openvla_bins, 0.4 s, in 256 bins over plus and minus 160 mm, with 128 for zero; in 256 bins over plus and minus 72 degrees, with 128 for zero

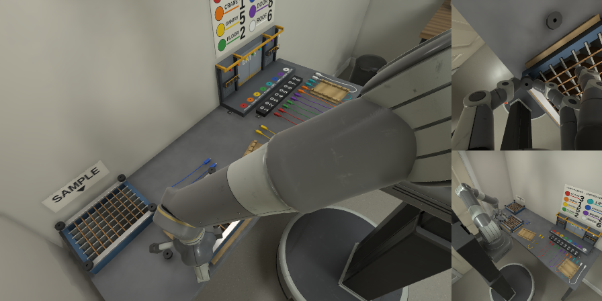R -63 291 661, 7 64 77, -18 -75 64, 20, tips 0 -23 175, 30 94 177, 0 21 177, -30 98 175. Base. Camera 1556, -7 -64 -77

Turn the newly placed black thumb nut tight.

128 127 128 129 142 145 9 128 128 128 128 128 128 128 128 128 128 128 128 128 128 128
